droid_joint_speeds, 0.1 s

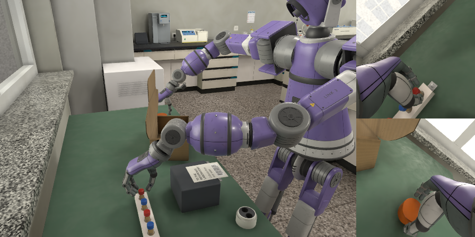R joints 75 96 -106 78 130 -18 -38, 312 -619 935, 0 0 -100, 99 -14 0, 70, tips 15 5 124, 21 90 126, 4 89 125, -12 90 122. L joints 72 1 -63 43 46 -51 11, 624 -42 952, 0 0 -100, -88 47 0, 23, tips 16 -30 123, 21 -67 125, 4 -68 125, -12 -70 122. Torso joints 535. Base. Camera 808 583 1455, -41 -83 -39, -90 45 -1

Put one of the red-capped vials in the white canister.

[0.02, -0.05, -0.10, -0.05, 0.21, 0.06, -0.19, 0.28, 0.000, 0.000, 0.000, 0.000, 0.000, 0.000, 0.000, 0.000, 0.000, 0.000, 0.000, 0.000, 0.00, 0.00, 0.00, -0.02, 0.01, 0.01, -0.02, 0.71, -0.009, 0.069, 0.023, 0.000, -0.032, 0.010, 0.000, -0.016, 0.010, 0.000, 0.000, 0.000, 0.000, 0.000, 0.000, 0.00]
